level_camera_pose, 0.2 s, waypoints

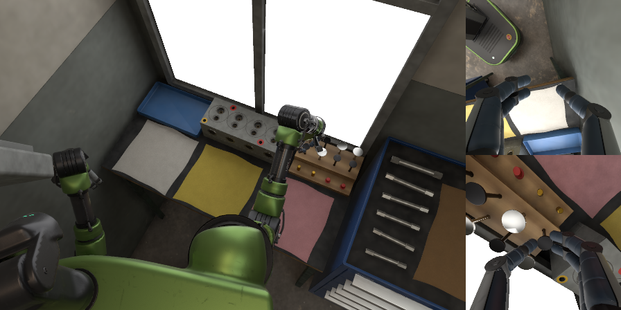R 182 1133 580, 0 100 0, -95 0 -31, 20, tips 0 -18 146, 12 18 146, -12 19 147. L -560 1084 462, 0 100 0, -69 0 72, 40, tips 0 29 146, 12 -28 147, -12 -28 147. Base. Camera 1247, -6 90 44, 100 7 0
R545783395500600500405500469020t500500500i500500500m500500500 L360771366500600500431500572040t500500500i500500500m500500500 B500500500

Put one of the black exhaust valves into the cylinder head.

R545783395500600500405500469002t500510496i500494498m500493498
